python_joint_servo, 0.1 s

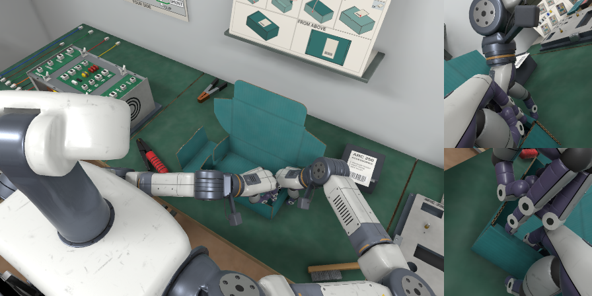R joints 54 44 -69 94 92 -61 -51, 497 -124 26, 0 -1 -100, 1 100 -1, 24, tips 14 28 124, 21 66 126, 4 66 125, -13 67 122, -28 69 109. L joints 30 13 -64 118 -1 -69 40, 444 -112 91, 30 -23 -93, -75 54 -37, 0, tips 21 -44 80, 17 -49 125, 6 -43 74, -10 -40 66, -22 -39 60. Torso joints 696. Base. Camera -25 -306 913, 51 39 -77, 55 -83 -5
right.servo_j([0.940, 0.767, -1.213, 1.649, 1.608, -1.060, -0.886])
right.gripper.move(0.024)
right.move_thumb(0.014, 0.028, 0.124)
right.move_index(0.021, 0.066, 0.126)
right.move_middle(0.004, 0.066, 0.125)
right.move_ring(-0.013, 0.067, 0.122)
right.move_little(-0.028, 0.069, 0.109)
left.servo_j([0.516, 0.233, -1.121, 2.063, -0.018, -1.204, 0.705])
left.gripper.move(0.000)
left.move_thumb(0.021, -0.044, 0.080)
left.move_index(0.017, -0.049, 0.125)
left.move_middle(0.006, -0.043, 0.074)
left.move_ring(-0.010, -0.040, 0.066)
left.move_little(-0.022, -0.039, 0.060)
torso.move(0.696)
base.move(0.000, 0.000, 0.000)

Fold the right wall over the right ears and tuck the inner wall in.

right.servo_j([0.941, 0.763, -1.211, 1.637, 1.614, -1.063, -0.894])
right.gripper.move(0.023)
right.move_index(0.021, 0.066, 0.125)
right.move_middle(0.004, 0.066, 0.126)
left.servo_j([0.518, 0.229, -1.124, 2.038, -0.001, -1.217, 0.698])
left.move_index(0.017, -0.046, 0.124)
left.move_middle(0.006, -0.044, 0.074)
left.move_little(-0.022, -0.038, 0.061)
torso.move(0.695)
